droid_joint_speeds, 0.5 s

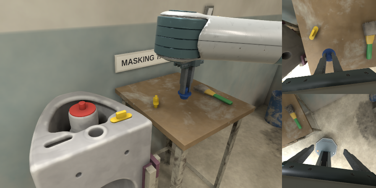R joints 115 18 -78 125 -60 91 -70, 362 -17 322, 0 0 -100, 0 -100 0, 128. L joints 61 97 -65 124 91 -85 60, 371 542 110, 0 0 -100, 54 -84 0, 22. Torso joints 721. Base. Camera -358 769 476, 88 -4 -47, -3 -100 2

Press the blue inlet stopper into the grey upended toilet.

[0.00, 0.00, 0.00, 0.00, 0.00, 0.00, 0.00, 0.00, 0.12, 0.43, -0.06, -0.21, 0.19, -0.03, -0.62, 1.00, 0.000, 0.000, 0.000, 0.000]
